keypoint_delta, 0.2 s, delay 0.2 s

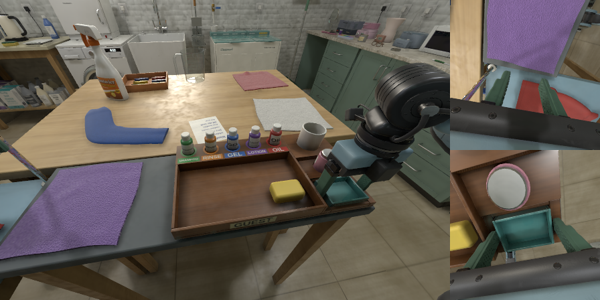R 255 307 218, 0 100 0, 99 0 17, 92. L -388 188 190, 0 100 -1, 16 -1 -99, 49. Base. Head -9 42. Camera 337, 0 67 74, 100 0 0

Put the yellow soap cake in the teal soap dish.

R500480500 L500500500500500500500500500 B500500500
